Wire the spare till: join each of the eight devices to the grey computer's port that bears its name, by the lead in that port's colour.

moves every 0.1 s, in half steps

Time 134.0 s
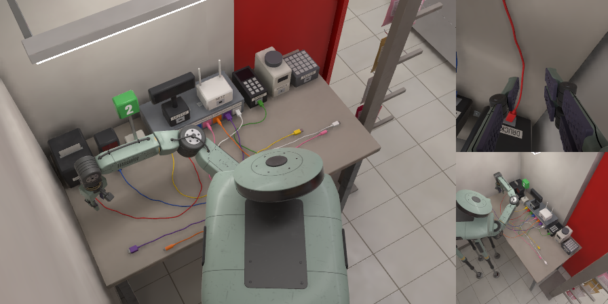C558 R378919463490599507445500416034e464877499

R546506452501460501500e520496522
R544506454501460501500e520494519
R544506454501460501500
R544506454499460501500
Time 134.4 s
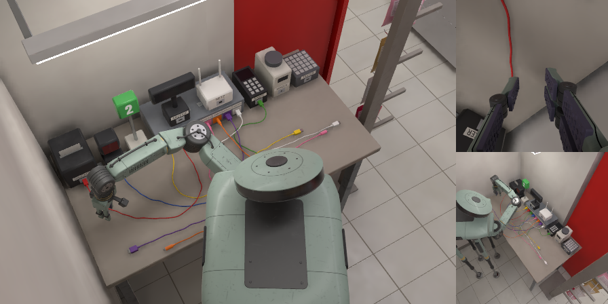C558 R388921453486599505471501404034e468876503

R544506454499462501500
R546506452499462501500
R544506454500462503500
R543506455500462503500e508504509
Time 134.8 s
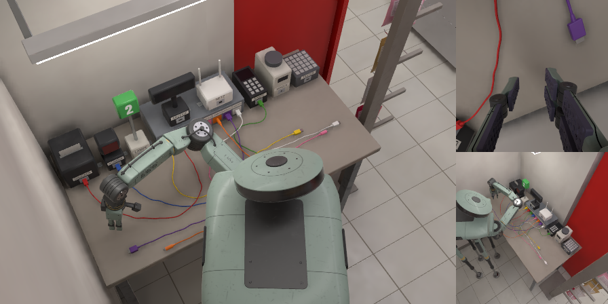C558 R397922444484599500499500400034e470878507

R543508455500462503500e505504506
R541512456500464500500e503506506
R538514459500466500500
R535518462499468501500
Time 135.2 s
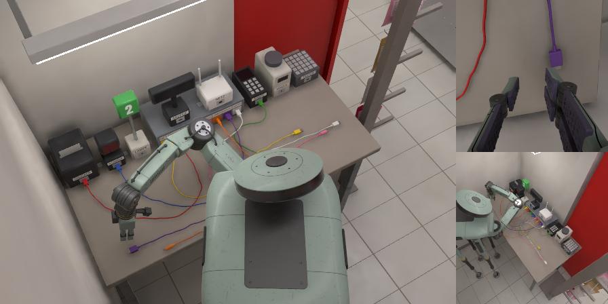C558 R406924435483598496524501403034e470879508

R535520465499470501500
R529518470499476501500
R524514475499480501500
R513508485499488499500
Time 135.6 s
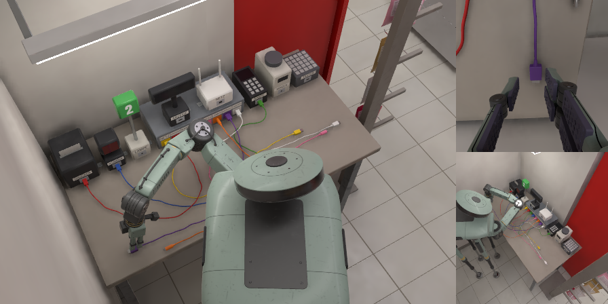C558 R412928428482598492542500409034e470882509

R504502496499496499500
hold
R500500500
R500502500500500500496
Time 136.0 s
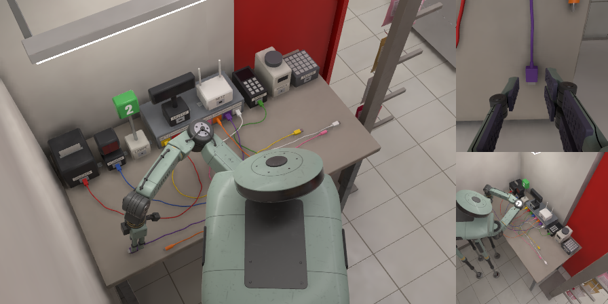C558 R413928428483598491544500410034e470883509

R500514500
R501526501
R501536501
R503540500
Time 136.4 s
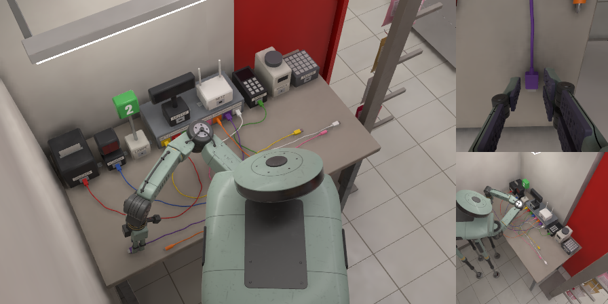C558 R413934428483598491544500410030e469885510

R501538501e501510504
R501530501500500500469
R500516500
R499504499
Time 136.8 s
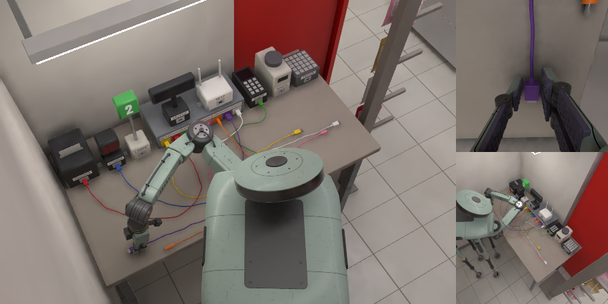C558 R413939428483598491544500410021e469887510

hold
hold
hold
R500496500
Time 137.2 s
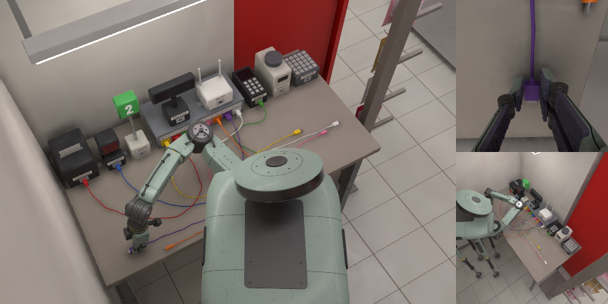C558 R413939428483598491544500410020e469887510

R500478500
R498454504
R499436523500510500500
R501430545500520500500
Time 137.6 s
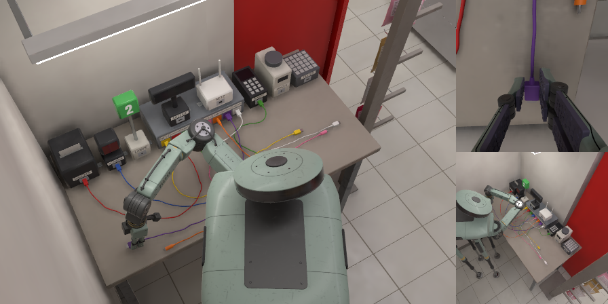C558 R413929430482598492540500408019e470884510

R500442568500532500500e543466523
R500460582501536499500e548472529
R499472588501540499500e550480530
R499474588500540500500e550482527
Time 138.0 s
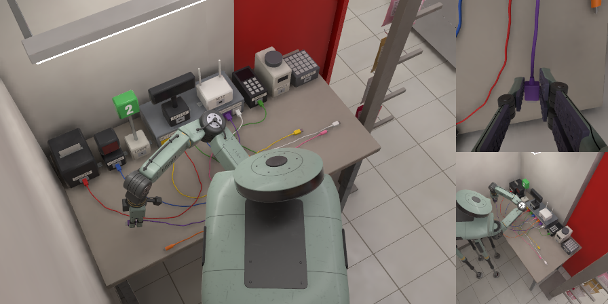C558 R413920447481598497515500401019e480879516

R499474588500540500500
R501472586500538500500
R501474586501540499500
R504474586503540500500
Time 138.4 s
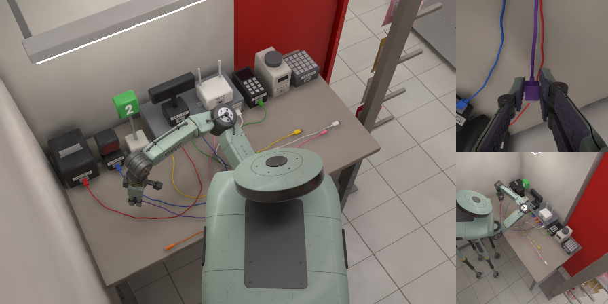C558 R413915465481598502486499401019e490876521

R511476588503538500500e550480516
R522474594500540500500e560480518
R535476596500540500500
R544480598500538500500
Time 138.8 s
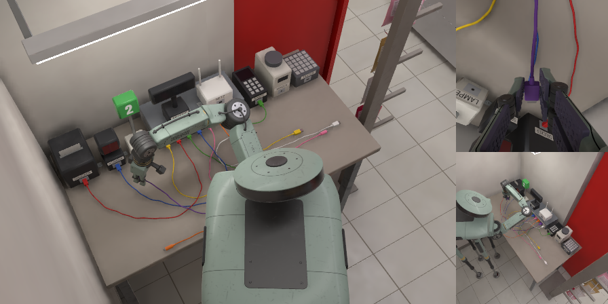C558 R418910485482598507459499409019e502873525

R557484597501536499500
R566486592501534499500e584496517
R576488588501532499500e593496515
R582490588500528500500e596502512
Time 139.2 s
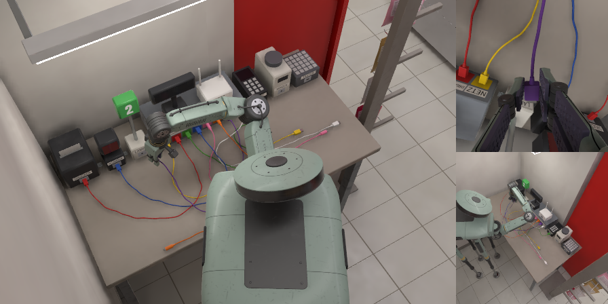C558 R432907504485598512438500421019e519873529

R584492585500526500500
R585494580501526499500
R585494580500526497500
R580498581500526497500
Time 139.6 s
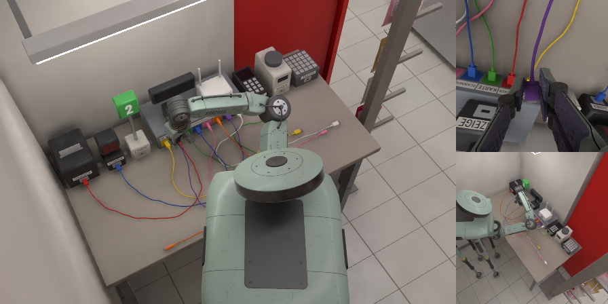C558 R450905521487598514425499434019e538876531

R563506583500528500500e565510494
R541516579500528500500e544508495
R516526567501526499500e516506499
R495528551501522499500e497506503
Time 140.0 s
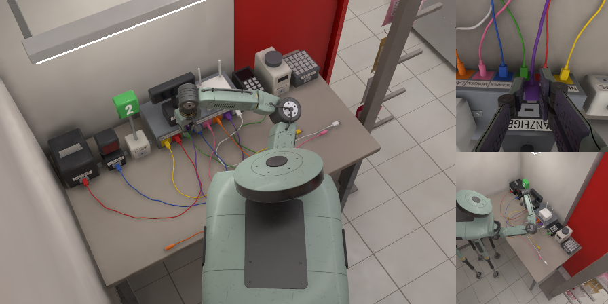C558 R457909536490598516414500449019e548878530

R490518528
hold
hold
hold
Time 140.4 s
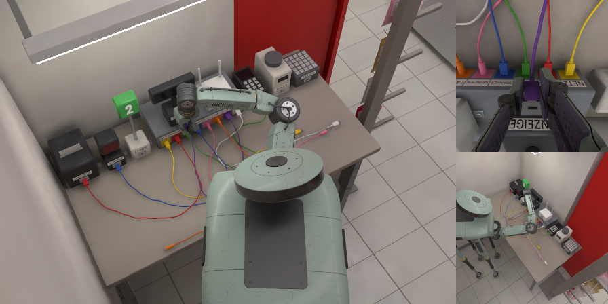C558 R456911539491598517412500452019e547879530

hold
hold
R499500499
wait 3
R493498510
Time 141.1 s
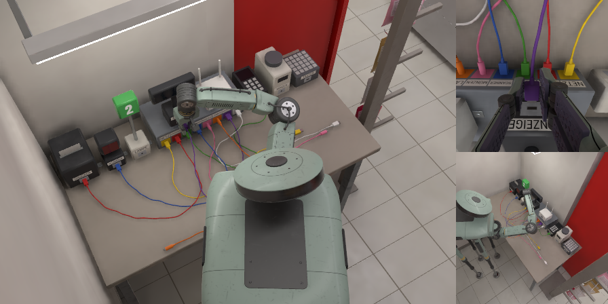C558 R456911538491598517412500452019e547878530

R486498521
R485500525
R486500526
R486500526
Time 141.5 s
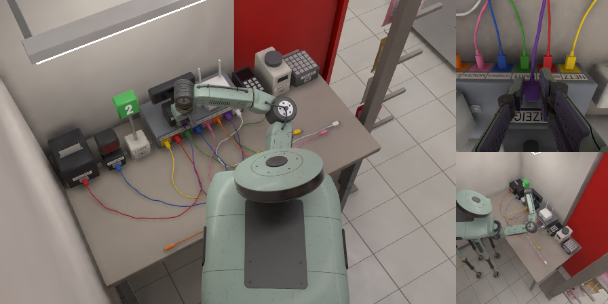C558 R453911542492598516412500452019e544879531

R485500528
R488500525
R489500518
R497500506
